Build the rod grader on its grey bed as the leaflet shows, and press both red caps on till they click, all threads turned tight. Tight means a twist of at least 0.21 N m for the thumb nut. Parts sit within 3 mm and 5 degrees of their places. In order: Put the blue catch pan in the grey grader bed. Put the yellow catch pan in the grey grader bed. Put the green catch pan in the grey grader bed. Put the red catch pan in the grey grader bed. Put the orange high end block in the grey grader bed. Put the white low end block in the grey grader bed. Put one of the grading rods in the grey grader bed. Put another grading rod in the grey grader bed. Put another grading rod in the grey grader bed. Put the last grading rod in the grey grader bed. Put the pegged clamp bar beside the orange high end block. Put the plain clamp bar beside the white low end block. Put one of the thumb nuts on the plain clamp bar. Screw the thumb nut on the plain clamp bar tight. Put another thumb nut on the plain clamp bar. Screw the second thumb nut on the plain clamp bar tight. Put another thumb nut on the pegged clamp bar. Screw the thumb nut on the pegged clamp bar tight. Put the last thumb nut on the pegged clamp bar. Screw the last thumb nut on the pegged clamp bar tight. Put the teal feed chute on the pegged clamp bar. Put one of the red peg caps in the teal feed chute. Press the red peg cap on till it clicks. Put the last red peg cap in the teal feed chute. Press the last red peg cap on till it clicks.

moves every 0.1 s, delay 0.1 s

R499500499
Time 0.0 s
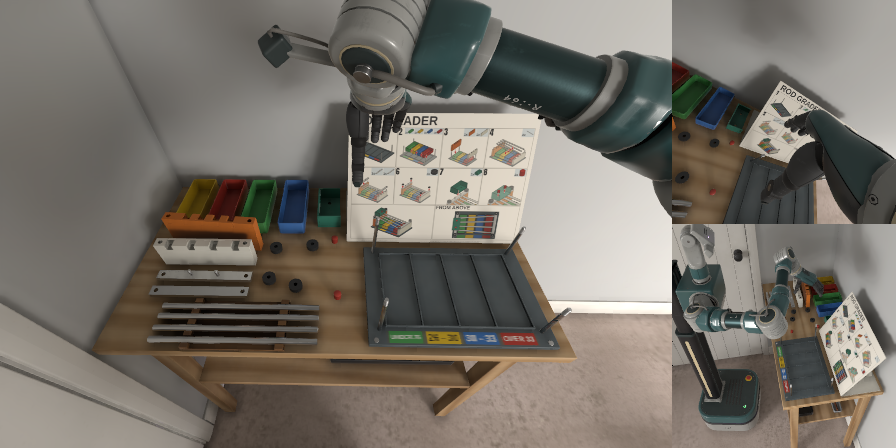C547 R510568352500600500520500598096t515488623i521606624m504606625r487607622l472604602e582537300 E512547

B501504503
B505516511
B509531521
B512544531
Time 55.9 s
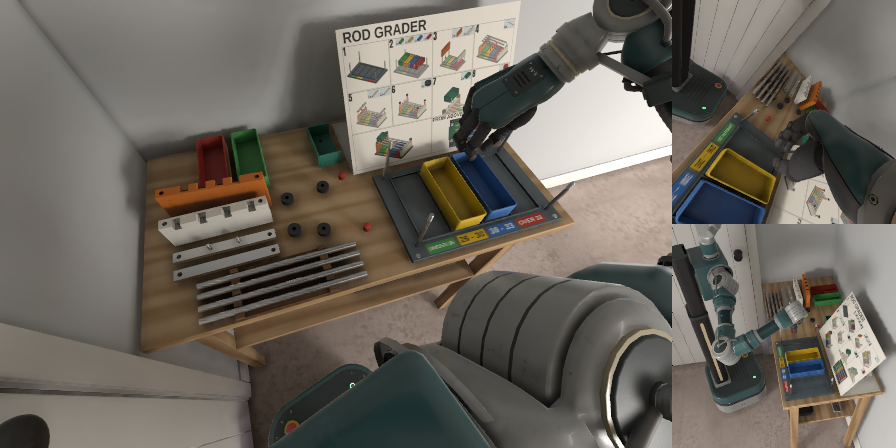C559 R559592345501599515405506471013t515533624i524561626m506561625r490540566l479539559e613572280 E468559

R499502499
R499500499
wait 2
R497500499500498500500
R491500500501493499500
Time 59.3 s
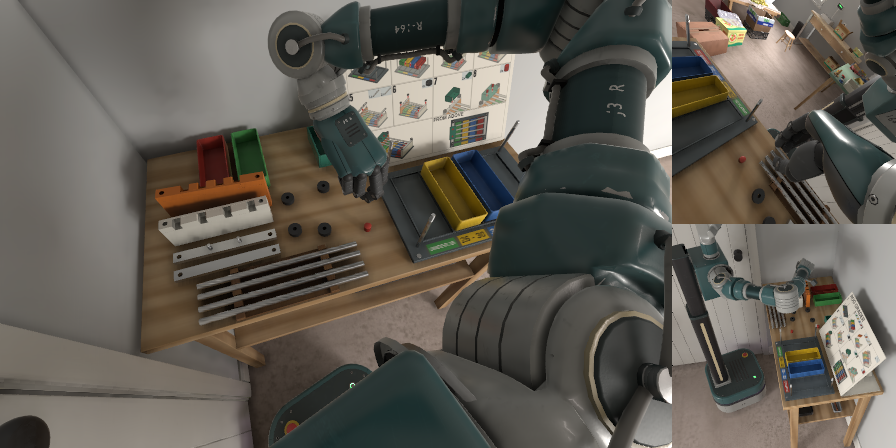C559 R507603336503600503569500427013t515533624i524561626m506561625r490540566l479539559e562538338 E468559

R471509524502482499500e459498512
R468510526502482499500e456497510
R465510528502483499500e454490506
R464509530502483500500e453493504
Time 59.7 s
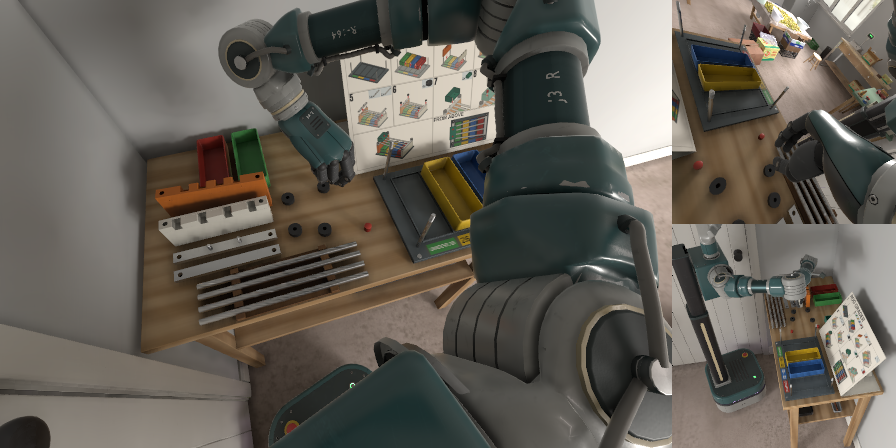C559 R495607346504600505584499446013t515533624i524561626m506561625r490540566l479539559e548537342 E468559

R464509531502482500500e456502503
R466511531502482500500e459508502
R467511531503482500500e461509500
R468512530503482500500e463509498
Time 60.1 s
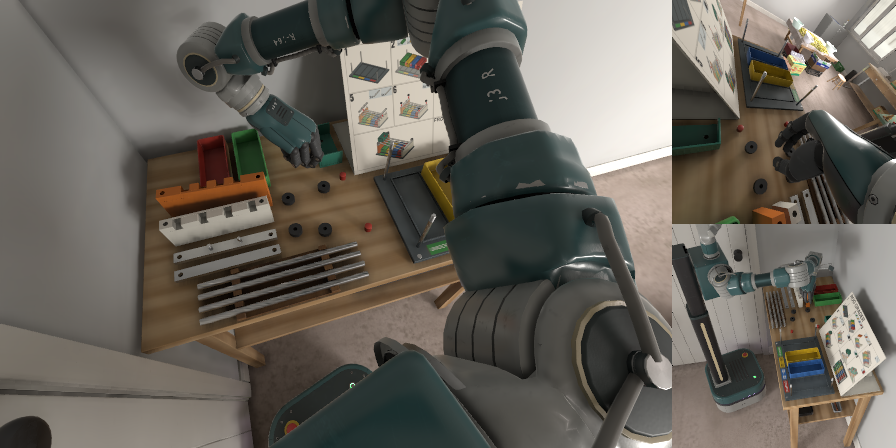C559 R478612362503600508596499473013t515533624i524561626m506561625r490540566l479539559e525537343 E468559

R469512529503482500500e466508496
R470513528503482501500
R472513528503482501500
R473513528502482500500
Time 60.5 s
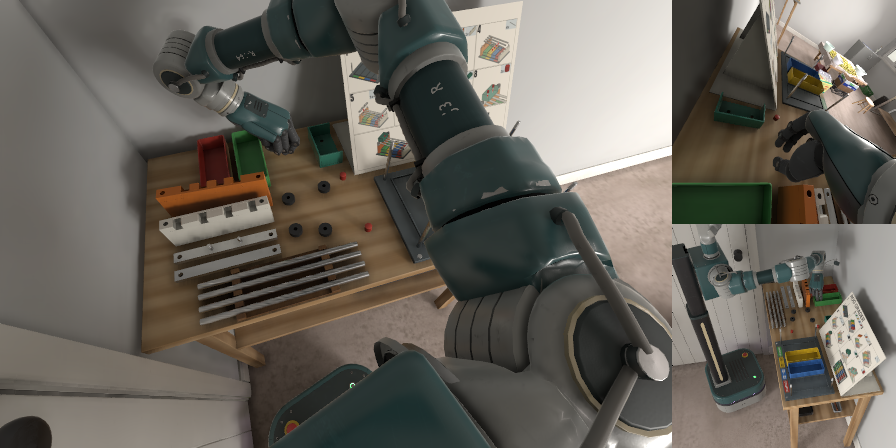C559 R467617373501599511600500496013t515533624i524561626m506561625r490540566l479539559e514540342 E468559

R474513526502482500500
R477514522503483501500
R484513516503486501500
R490511511502490501500
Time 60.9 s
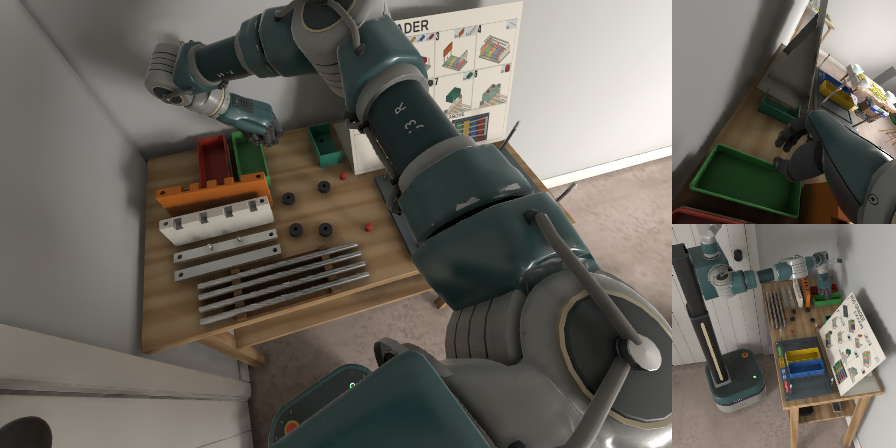C559 R456624384497599513597499523013t515533624i524561626m506561625r490540566l479539559e502547339 E468559

R496509505501494501500
R498506501501497501500
R500503499
hold
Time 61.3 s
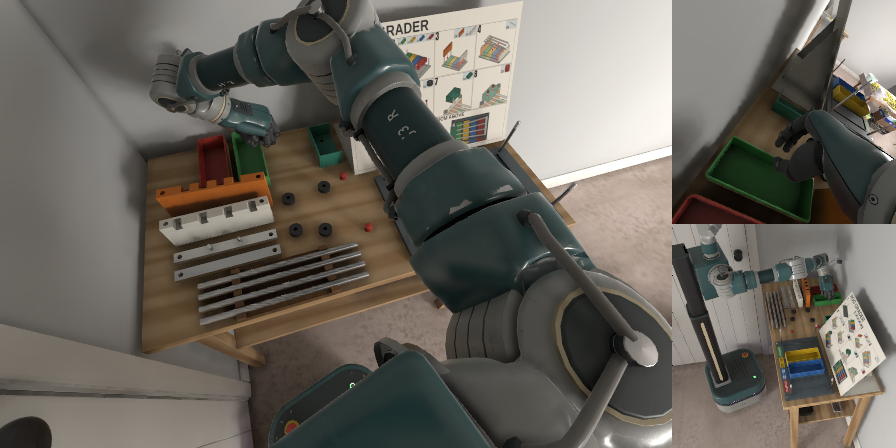C559 R454627386496599514596500529013t515533624i524561626m506561625r490540566l479539559e501549339 E468559

hold
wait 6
R500503497
R500507497
R500514497500499500500
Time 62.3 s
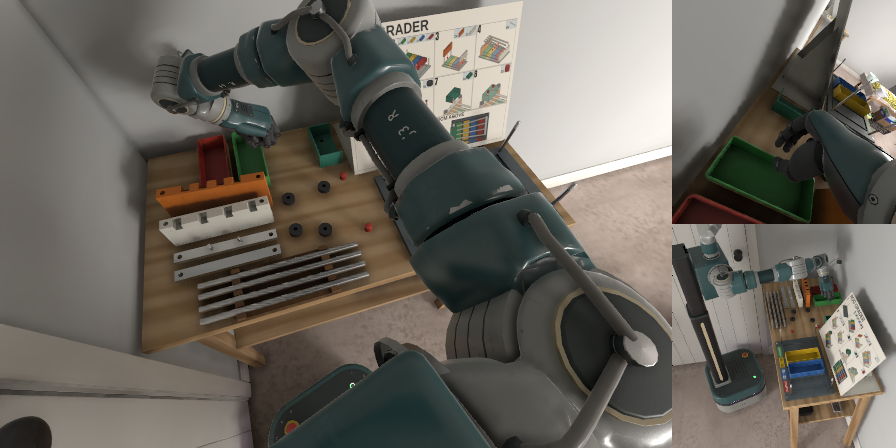C559 R454628386496599514596500529013t515533624i524561626m506561625r490540566l479539559e501549339 E468559

R499518498
R499516498e497517500
R500510498
R501504499
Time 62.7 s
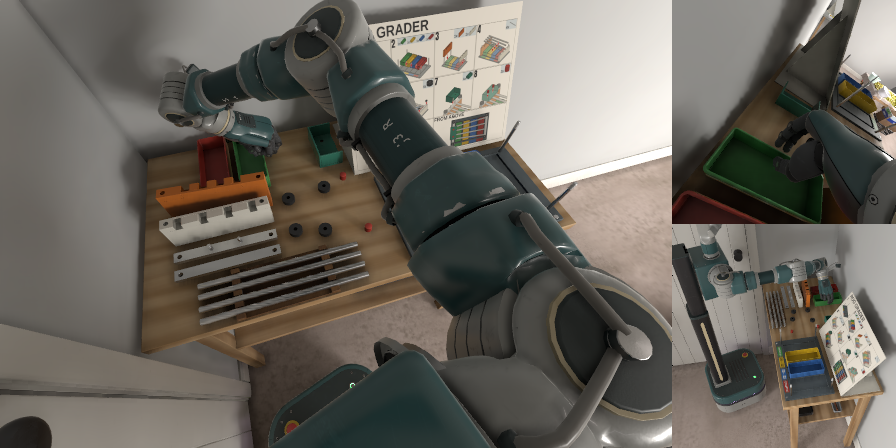C559 R454634386496599514595500530013t515533624i524561626m506561625r490540566l479539559e501554339 E468559

R500501499
hold
hold
Rt500503500i500496500m500498500
Rt500505500i500494500m500496500
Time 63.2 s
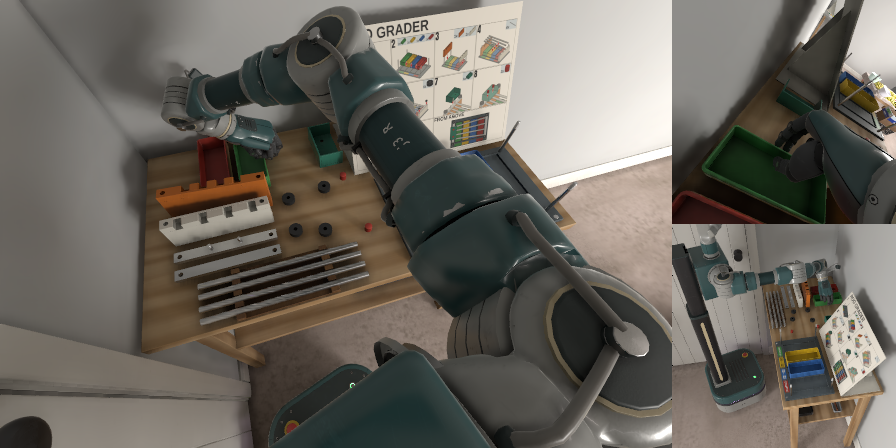C559 R454636386495599514595500530013t515533624i524561626m506561625r490540566l479539559e501555339 E468559

Ri500494499m500496500
Rt500505500i500493499m500495500
Rt500504500i500494500m500495500
Rt500504500i500498500m500495500
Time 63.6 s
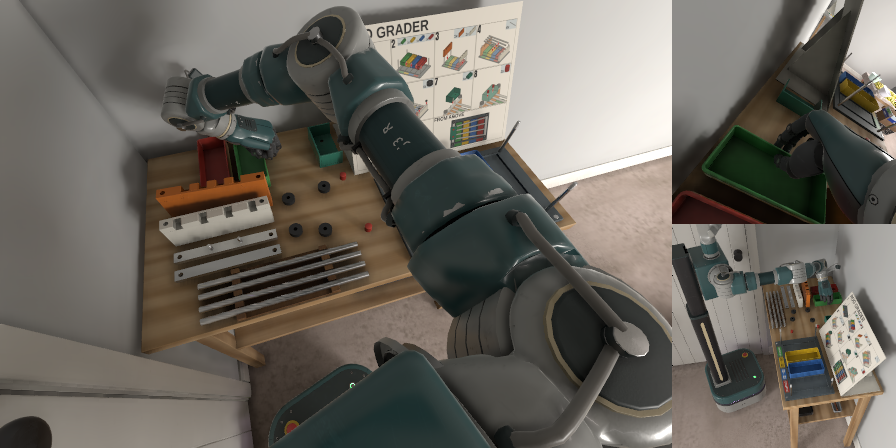C559 R454636386495599514595500530003t515538624i524555625m506557625r490540566l479539559e501555339 E468559

Rt500499500i499501499m500495500
Rt501507498i498495498m500498499
Rt501514495i498492497m500496497r500500497l501501498
Rt502520492i498491496m500495496
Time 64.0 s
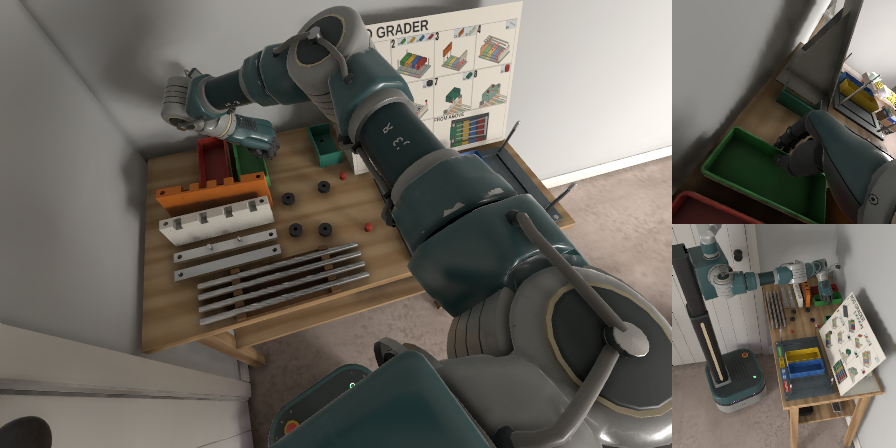C559 R454636386495599514595500530000t515537625i524553626m506553626r490540566l479539559e501555339 E468559

Ri498491496r500500497l501501497
Ri497490496m499493496r500500497
Rr500500497l500500498
Rm499492496r500500497l500500498
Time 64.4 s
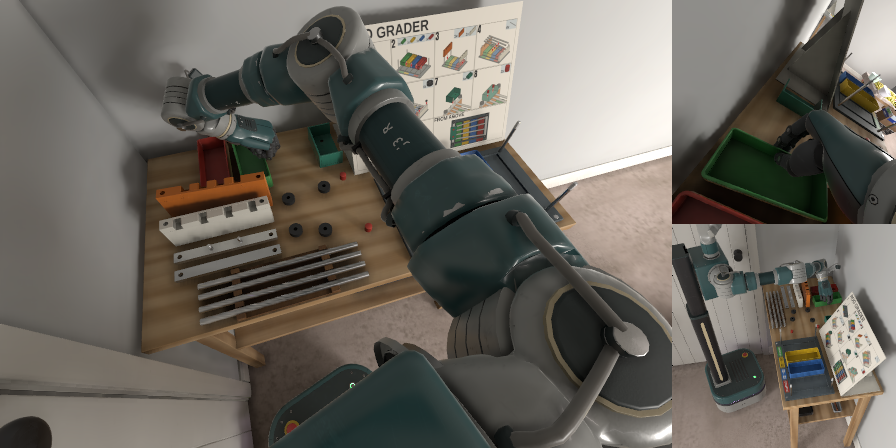C559 R454636386495599514595500530000t515540624i524552626m507554625r490540562l479540556e501555339 E468559

hold
R500498499i498490496r500501497l500501498
R500492499
R500484498
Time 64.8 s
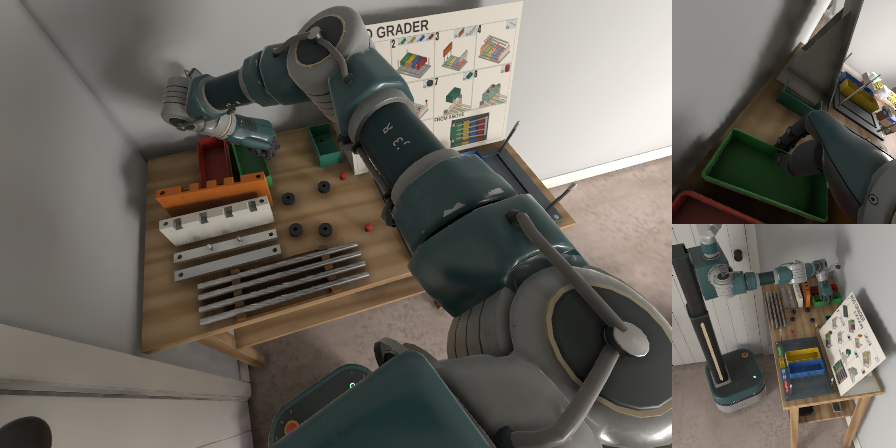C559 R454635386496599514595500530000t515540624i523552626m507553625r490540559l479540553e501555339 E468559

R501471497500502500500r500501498l500501498
R503460497500505500500
R507455495500511500500
R511456493500515500500r499501499
